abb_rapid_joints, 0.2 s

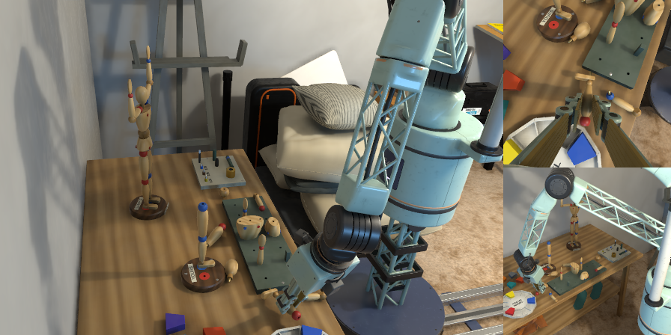R joints -43 59 102 141 -35 -28, 639 412 52, 14 -36 -92, -95 -30 -3, 21. Torso joints 229. Camera 1000 1130 889, -27 -82 -50, -96 28 7
MoveAbsJ [-43.5,58.9,102.0,141.1,-34.5,-28.3], vmax, fine, tool0;
g_MoveTo 21.3;
Set_torso [229.4];

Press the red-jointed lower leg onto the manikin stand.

MoveAbsJ [-43.8,58.4,101.3,140.7,-37.3,-20.7], vmax, fine, tool0;
g_MoveTo 0.0;
